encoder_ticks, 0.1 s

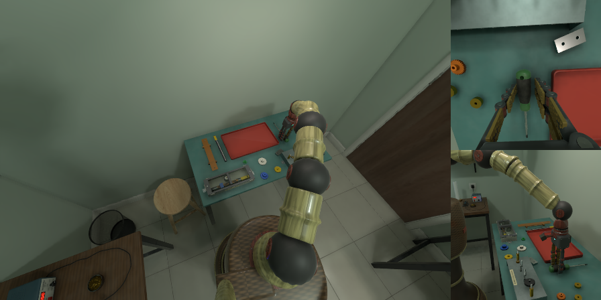R joints 27 67 16 44 0 53 -39, 739 -359 774, -1 0 -100, -21 98 0, 43. Torso joints 266. Base. Camera 51 176 1746, 54 -8 -83, -15 -99 0
2353,2813,2226,2546,2045,2655,1610,43,266,0,0,2048

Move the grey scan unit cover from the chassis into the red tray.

2353,2787,2229,2562,2045,2661,1610,43,266,0,0,2048
